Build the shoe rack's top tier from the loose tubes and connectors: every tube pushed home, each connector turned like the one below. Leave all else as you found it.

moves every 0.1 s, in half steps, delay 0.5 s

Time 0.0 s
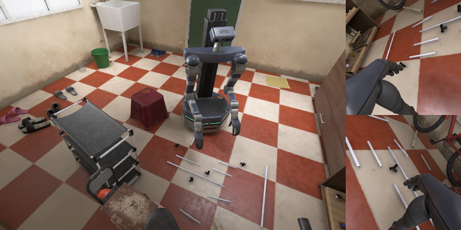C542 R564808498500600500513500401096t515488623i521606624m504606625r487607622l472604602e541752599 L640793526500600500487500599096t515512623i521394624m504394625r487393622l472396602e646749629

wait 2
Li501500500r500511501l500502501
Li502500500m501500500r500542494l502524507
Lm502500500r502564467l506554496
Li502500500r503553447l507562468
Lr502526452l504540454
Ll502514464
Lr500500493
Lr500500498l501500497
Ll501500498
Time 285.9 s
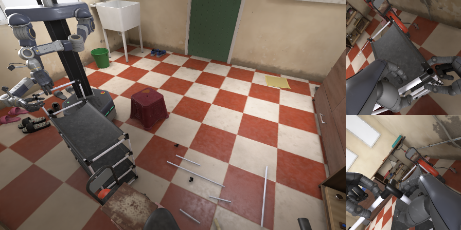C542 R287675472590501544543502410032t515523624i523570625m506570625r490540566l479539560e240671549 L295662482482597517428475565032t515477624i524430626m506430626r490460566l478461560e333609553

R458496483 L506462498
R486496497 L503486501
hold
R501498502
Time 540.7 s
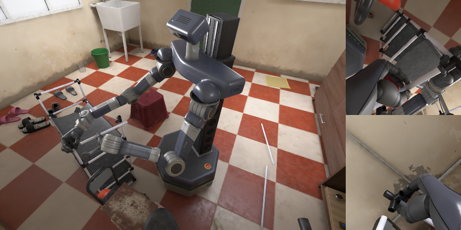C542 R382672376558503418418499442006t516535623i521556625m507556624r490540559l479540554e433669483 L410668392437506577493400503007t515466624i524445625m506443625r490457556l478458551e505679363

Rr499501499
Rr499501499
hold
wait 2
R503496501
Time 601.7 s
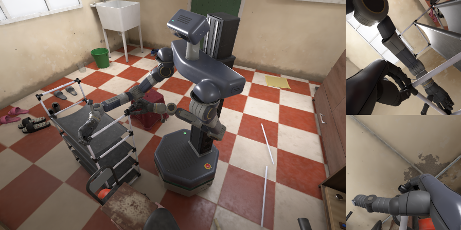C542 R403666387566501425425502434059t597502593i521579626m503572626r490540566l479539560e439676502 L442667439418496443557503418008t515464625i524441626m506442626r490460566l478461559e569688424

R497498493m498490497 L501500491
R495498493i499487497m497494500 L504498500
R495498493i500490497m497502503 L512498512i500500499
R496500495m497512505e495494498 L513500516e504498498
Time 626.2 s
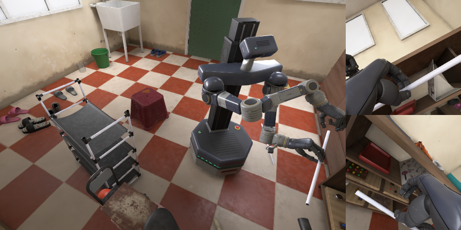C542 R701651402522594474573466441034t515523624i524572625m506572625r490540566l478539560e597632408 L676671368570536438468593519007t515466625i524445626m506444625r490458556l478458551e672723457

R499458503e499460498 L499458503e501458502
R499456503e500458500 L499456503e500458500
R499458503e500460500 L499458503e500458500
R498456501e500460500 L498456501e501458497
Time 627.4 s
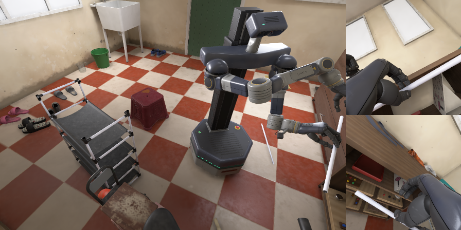C542 R701624402522594474573466441034t515523624i524572625m506572625r490540566l478539560e597604408 L676644368570536438468593519007t515466625i524445626m506444625r490458556l478458551e672696456

R498458501e499460498 L498456501e501458497
R499458503e499460498 L498456501e502458499
R499456503e500458500 L499456503e500458500
R499458503e500460500 L499458503e500460500
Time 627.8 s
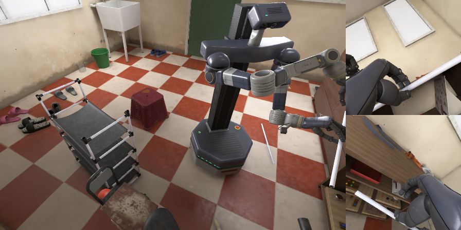C542 R701615402522594474573466441034t515523624i524572625m506572625r490540566l478539560e597595408 L676635368570536438468593519007t515466625i524445626m506444625r490458556l478458551e672687457

R498458501e499462498 L499458503e500460500
R498458501e499460498 L498458501e500460500
R498460501e499460498 L498460501e500460500
R497464503e499462498 L498464501e501460502
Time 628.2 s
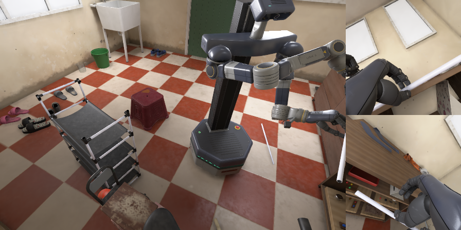C542 R701606402522594474573466441034t515523624i524572625m506572625r490540566l478539560e597586408 L676626368570536438468593519007t515466625i524445626m506444625r490458556l478458551e672678456

R497470503e498466496 L499470503e503462507
R498478501e498474496 L499478503e502472506
R498486501e499486498 L498486501e501486502
hold
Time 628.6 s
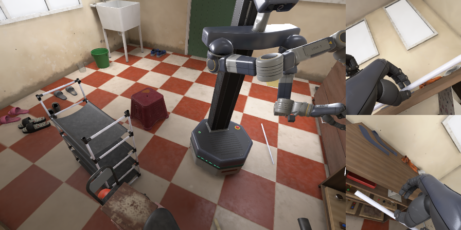C542 R701597402522594474573466441034t515523624i524572625m506572625r490540566l478539560e597577408 L676617368570536438468593519007t515466625i524445626m506444625r490458556l478458551e672669457

hold
R499496503 L499496503
hold
hold
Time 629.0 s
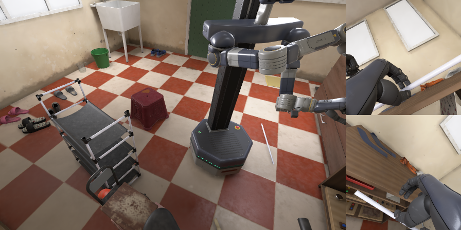C542 R701592402522594474573466441034t515523624i524572625m506572625r490540566l478539560e596569408 L676611368570536438468593519007t515466625i524445626m506444625r490458556l478458551e672661458

hold
Re505518496
Re510534493
Re511534495
hold
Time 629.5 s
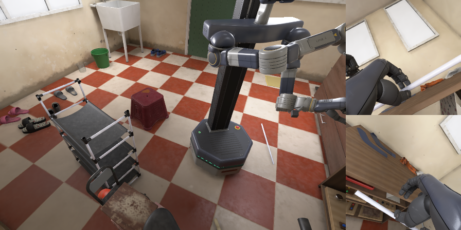C542 R701591402522594474573466441034t515523624i524572625m506572625r490540566l478539560e596569408 L676611368570536438468593519007t515466625i524445626m506444625r490458556l478458551e672661458

Lt503486496r500499499
hold
hold
B500500499
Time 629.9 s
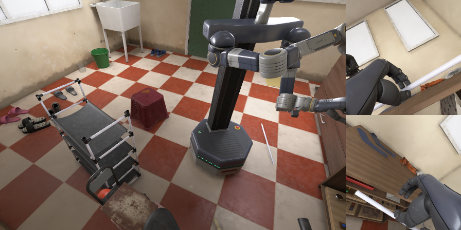C542 R701591402522594474573466441034t515523624i524572625m506572625r490540566l478539560e598572407 L676611368570536438468593519007t515466625i524445626m506444625r490458556l478458551e672660458

B501498495
B504495489
B506491482
B508488474
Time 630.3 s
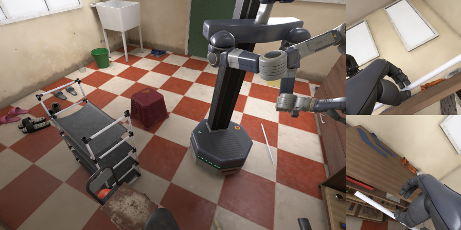C542 R701591402522594474573466441034t515523624i524572625m506572625r490540566l478539560e598574407 L676611368570536438468593519007t515466625i524445626m506444625r490457556l478458551e672661458

B509485468
B511483462
B512480456
B514477450
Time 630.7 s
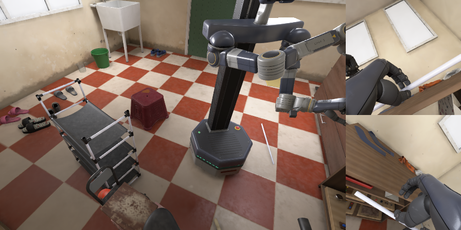C542 R698591399521594473572466439034t515523624i524572625m506572625r490540566l478539560e596574406 L673611366568536437469593519007t515466625i524445626m506444625r490457556l478458551e671661456

B515474445
B517472440
B518470436
B519468431
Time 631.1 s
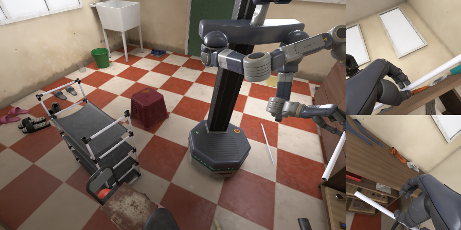C542 R681591385519594471565466432034t515523624i524572625m506572625r490540566l478539560e582574403 L652611354561536430471593523007t515466625i524445626m506444625r490457556l478458551e661661445

B519466427
B520465424
B521463422
B522462420
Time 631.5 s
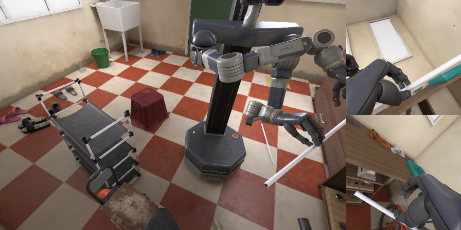C542 R649591366513594468552466422034t515523624i524572625m506572625r490540566l478539560e556574401 L616611341548536420475593527007t515466625i524445626m506444625r490457556l478458551e641661430

B522461418
B522461417
B522461416
B522461416
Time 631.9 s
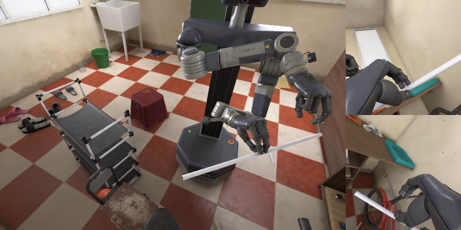C542 R605591350506594466533466412034t515523624i524572625m506572625r490540566l478539560e523574405 L566611333529536412482593532007t515466625i524445626m506444625r490457556l478458551e612661414

B522461417
B522462419
B522463420
B521463422
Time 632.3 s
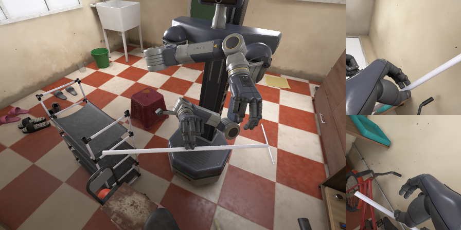C542 R552591345497594466510466406034t515523624i524572625m506572625r490540566l478539560e486574418 L510611337506536407491593536007t515466625i524445626m506444625r490457556l478458551e575661405

B520464425
B519467428
B518469432
B518471436
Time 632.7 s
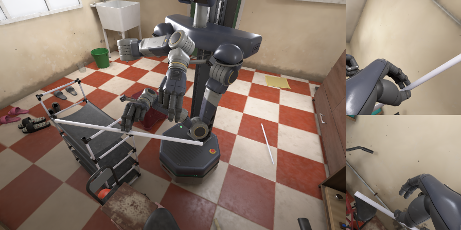C542 R499591352489594468487466407034t515523624i524572625m506572625r490540566l478539560e454574440 L457611356483536408500593537007t515466625i524445626m506444625r490457556l478458551e537661405

B517472441
B515475446
B513478452
B512481458
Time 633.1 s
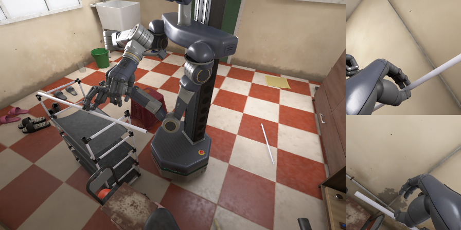C542 R455591371482594471466466412034t515523624i524572625m506572625r490540566l478539560e430574467 L415611384463536415508593536007t515466625i524445626m506444625r490457556l478458551e503661414

B511483464
B509486470
B507489476
B505492483
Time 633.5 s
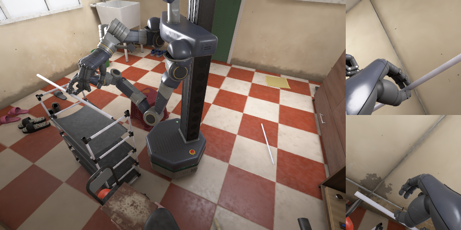C542 R427591389478594474452466419034t515523624i524572625m506572625r490540566l478539560e416574491 L389611408450536422514593534007t515466625i524445626m506444625r490457556l478458551e478661426

B503496490
hold
hold
hold
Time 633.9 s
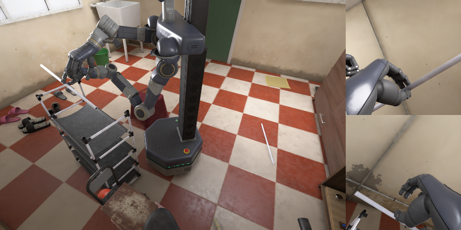C542 R408591406475594477443466425034t515523624i524572625m506572625r490540566l478539560e410574508 L373611430440536428518593532007t515466625i524445626m506444625r490457556l478458551e463661436

hold
hold
R501496502 L501496502
R503486501e500490500 L503486501e498488501
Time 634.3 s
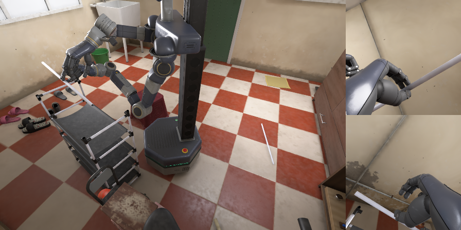C542 R404591410474594478441466427034t515523624i524572625m506572625r490540566l478539560e408574513 L370611434439536430519593532007t515466625i524445626m506444625r490457556l478458551e459661439

R503470503e498472501 L503470501e500470500
R503458503e498460501 L503456503e500458500
R503454501e500458500 L503454503e498456501
R501458502e500460500 L501458502e498458501
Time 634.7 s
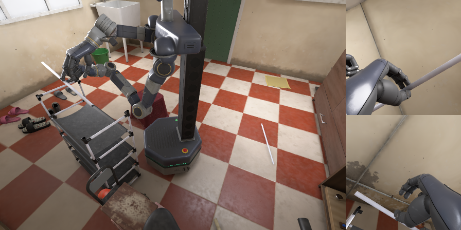C542 R404591410474594478441466427034t515523624i524572625m506572625r490540566l478539560e408574512 L370611434439536430519593532007t515466625i524445626m506444625r490457556l478458551e459661439

R501470502e498470501 L500470500e502466499
L501486502
hold
R501498502
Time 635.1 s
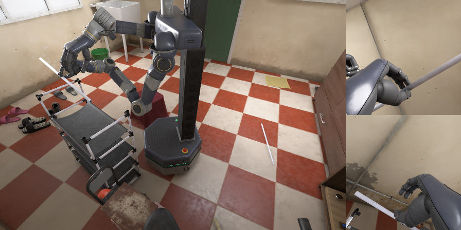C542 R404584410474594478441466427034t515523624i524572625m506572625r490540566l478539560e409569512 L370604434438536430519593532007t515466625i524445626m506444625r490457556l478458551e459655439

hold
hold
R481512528490492491500 L477516517497492488500
R459526552481484482500 L449536533494484476500
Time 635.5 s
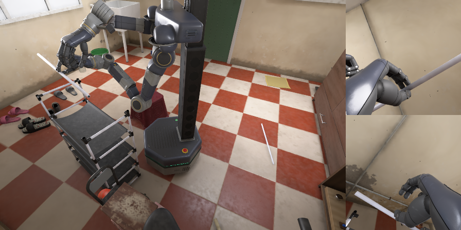C542 R404579410474594478441466427034t515523624i524572625m506572625r490540566l478539560e408562512 L370599434439536430519593532007t515466625i524445626m506444625r490457556l478458551e460648439

R446532567477482477500e450570606 L435542541495480472500
R451532562475480478500e464574600 L437542540495480472500
R461536551479482481500e479580589 L445544534495480472500e466470523
R468544542482486484500e491578571 L454546530495482474500e449456544
